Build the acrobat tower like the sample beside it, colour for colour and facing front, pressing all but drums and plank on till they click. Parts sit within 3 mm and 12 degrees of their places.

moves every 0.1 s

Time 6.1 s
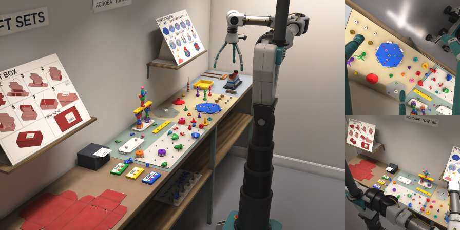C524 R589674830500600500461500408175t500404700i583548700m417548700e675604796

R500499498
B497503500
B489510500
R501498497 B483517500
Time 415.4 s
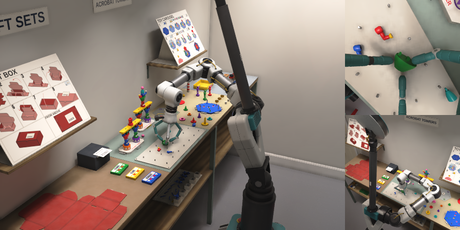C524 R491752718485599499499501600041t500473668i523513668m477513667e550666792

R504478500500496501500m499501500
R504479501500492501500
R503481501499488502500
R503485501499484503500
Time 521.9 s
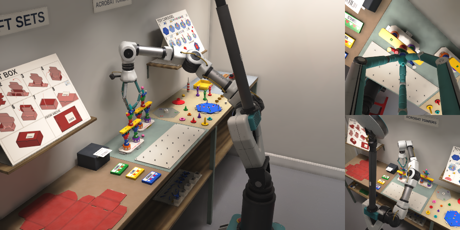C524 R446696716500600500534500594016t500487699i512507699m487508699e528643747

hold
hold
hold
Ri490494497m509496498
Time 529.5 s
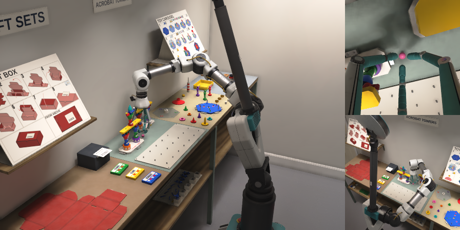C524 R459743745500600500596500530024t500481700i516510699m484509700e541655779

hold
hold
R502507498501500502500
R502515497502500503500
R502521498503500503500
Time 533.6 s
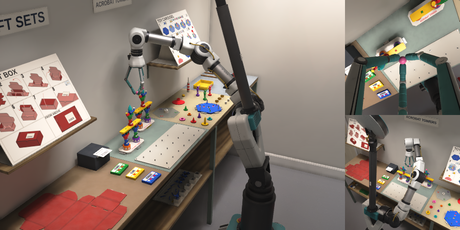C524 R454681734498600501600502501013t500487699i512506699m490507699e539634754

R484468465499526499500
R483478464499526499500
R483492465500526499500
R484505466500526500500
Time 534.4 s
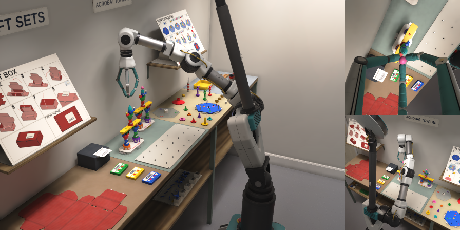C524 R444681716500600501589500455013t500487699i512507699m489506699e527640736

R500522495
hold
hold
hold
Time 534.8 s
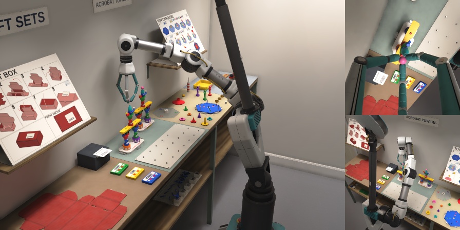C524 R444686715500600500589500454013t500487699i512507699m489506699e527641739

R501500499
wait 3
R502500499
hold
hold
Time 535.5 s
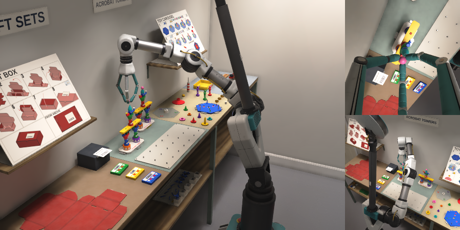C524 R444687716500600500589500454013t500487699i512507699m489506699e527641739

hold
hold
R504501500501501500500i492493497
R507503501
R507506501
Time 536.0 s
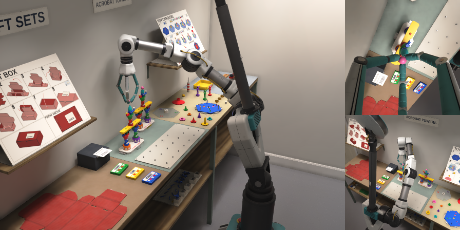C524 R445687716500600500588500453013t500487699i512506699m490506699e528640740

R506508500
R503509499
R502509498e501502504
Ri491494497m506496498
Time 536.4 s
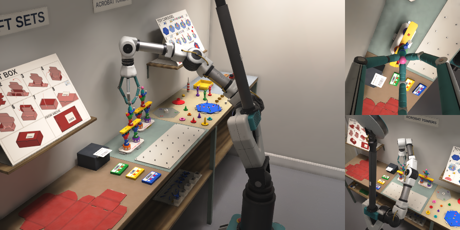C524 R446690716500600501588500453013t500487699i512506699m490506699e529639743

R501503499
hold
hold
hold
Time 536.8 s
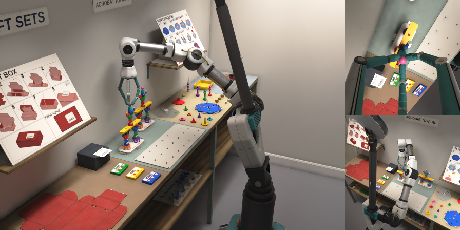C524 R446691716500600501588500453013t500487699i512507699m489506699e530639743

Rt500503499i496497498m503498499
Rt500499500i500500501m501500500
Ri501500500m499501500
Rt500499500i501501500m498501500
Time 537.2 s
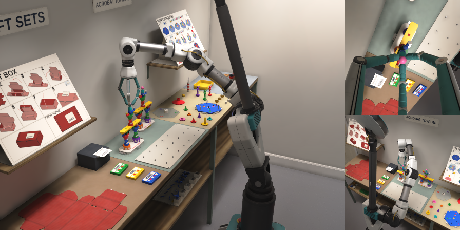C524 R446691716500600501588500453016t500485699i513507700m489507699e530639743

Rt500499500i501501499
Rt500499500
Rt500495500i504502500m496502500
Rt500490500i509505500m491505500
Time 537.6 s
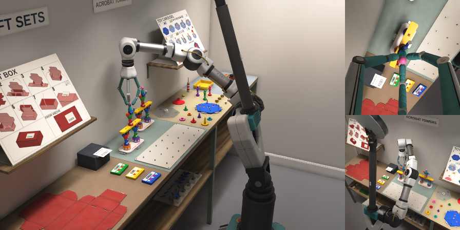C524 R446691716500600501588500453021t500483699i515509699m486508699e530639743

Rt500491500m491505500
hold
hold
hold
Rt500494500i505503500m495503500
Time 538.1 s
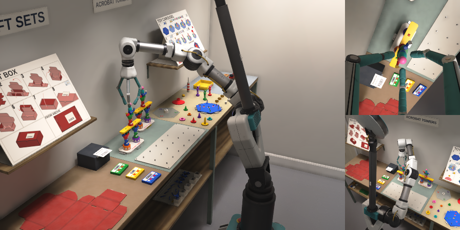C524 R446691716500600501588500453039t500474699i523513699m477513699e530639743

Rt500489500i510506500m490506500
R501500498t500485500i513508500m487508500
R501500498500499500500t500484500i514508500m486508500
Rt500484500i515508500m485508500
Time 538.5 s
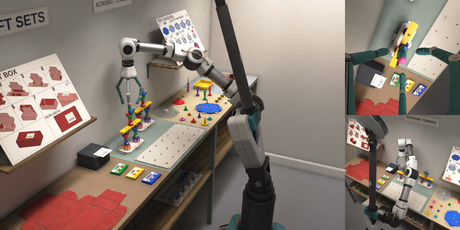C524 R446691716500600501588500453073t500456700i537521699m463522699e530639743

R501500499t500485500i514508500m486508500
R501500499
R501501499m496502500
R501501498500499500500
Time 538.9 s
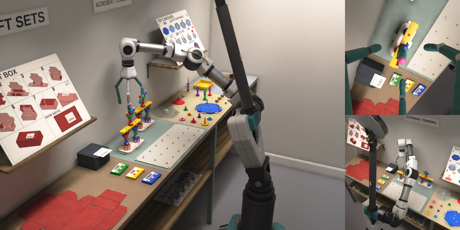C524 R446691716500600500589500454104t500442700i551529699m450529699e530639743

hold
hold
R501500499500499500500
R501500499
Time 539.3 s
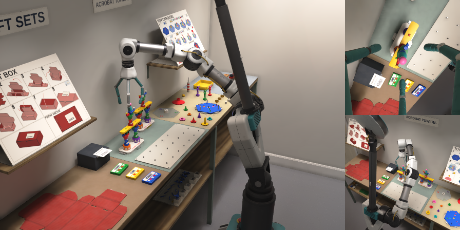C524 R446692716500600500589500455104t500442700i551529699m449529699e530639743

hold
R501502498
R501505498
R501509498
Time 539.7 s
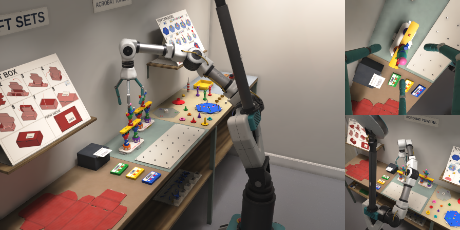C524 R446693716500600500589500455104t500442700i551529699m449529699e530640744

R501514499
R501519499
R501524499
R501530499
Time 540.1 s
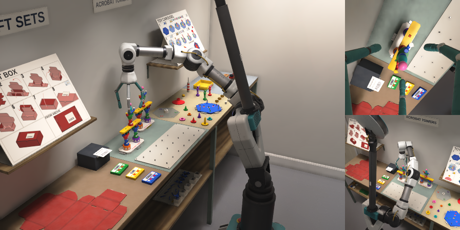C524 R446699716500600500589500455104t500442700i551529699m449529699e530641746

R501535499
R501538499
R501540498
R501540499
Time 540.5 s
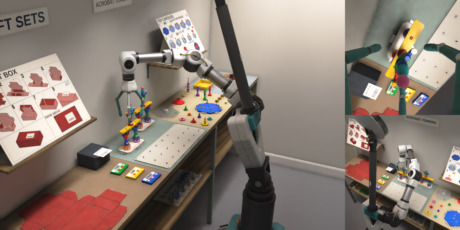C524 R446711716500600500589500455104t500442700i551529699m449529699e529643750

R501538498e495513508
R501534498
R501529498
R501523499
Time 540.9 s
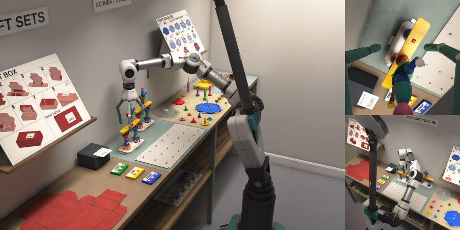C524 R446721716500600500589500455104t500442700i551529699m449529699e528646753

R501519499
R501514499
R501511499
R501509499
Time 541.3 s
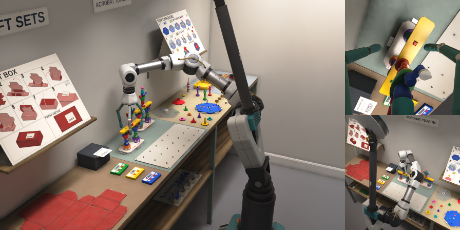C524 R446726716500600500589500455104t500442700i551529699m449529699e528648754

R501509499
R500510499
R500512499
R500514499
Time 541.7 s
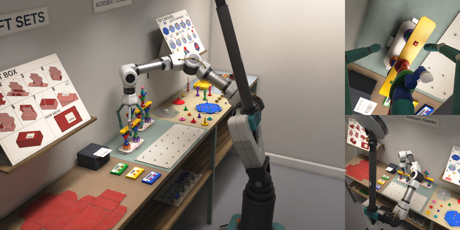C524 R446727716499600500589501455104t500442700i551529699m449529699e527649754

R500516499
R500517500
R500517500
hold
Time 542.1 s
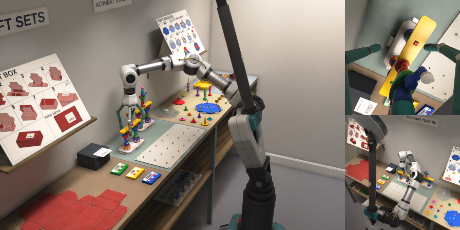C524 R446727716499600500589501455104t500442700i551529699m449529699e527649754

hold
R501513500
R501510500
R501506500
R501503500
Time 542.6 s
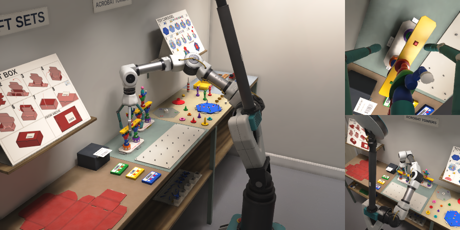C524 R446727716499600500589501455104t500442700i551529699m449529699e527649754

R501500499
R501496499
R501489499
R501480499
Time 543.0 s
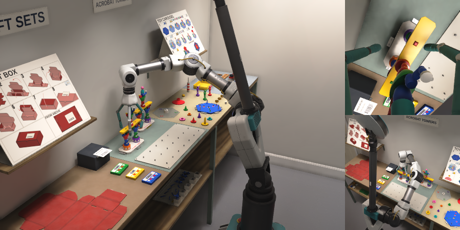C524 R446726716500600500589500455104t500442700i551529699m449529699e527649754

R501467499
R502454498
R501444498e505484485
R501436498
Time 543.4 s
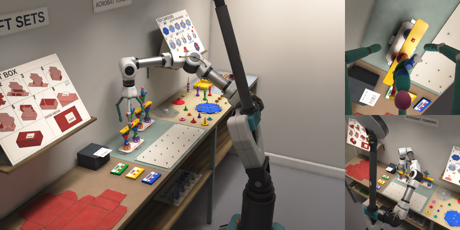C524 R446715716500600500589500455104t500442700i551529699m449529699e529645752

R501431498
R502428498
R503428498
R508431495
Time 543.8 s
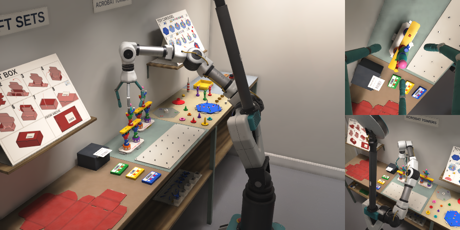C524 R446694716500600500589500455104t500442700i551529699m449529699e530640745

R523443488
R538458480
R548474477
R548485477e531475518
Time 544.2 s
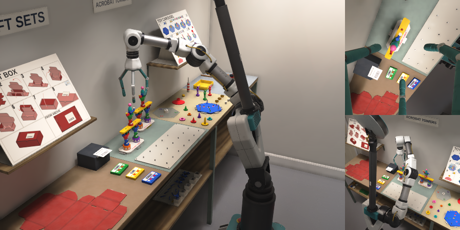C524 R454679712500600500589500455104t500442700i551529699m449529699e535633743

R541493480e525481515
R531497483
R520498489
R511499493
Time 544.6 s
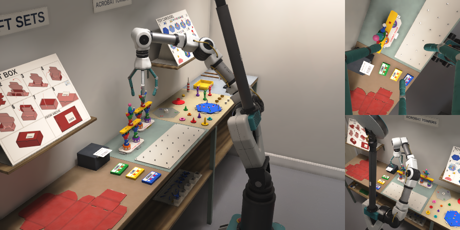C524 R465677707500600501589501455104t500442700i551529699m449529699e543627747

hold
hold
hold
hold
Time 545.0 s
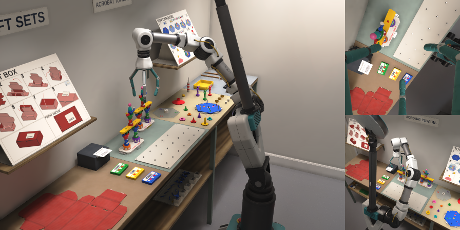C524 R466677706500600500589500455104t500442700i551529699m449529699e543626747

hold
hold
hold
hold
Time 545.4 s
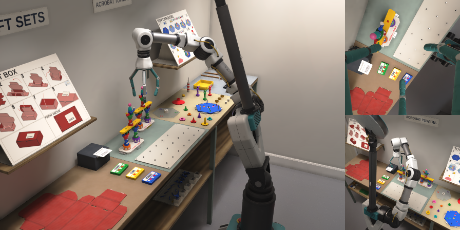C524 R466677706500600500589500455104t500442700i551529699m449529699e543626747

hold
hold
hold
hold
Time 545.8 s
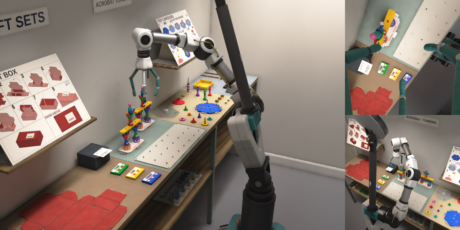C524 R466677706500600500589500455104t500442700i551529699m449529699e543626747

done
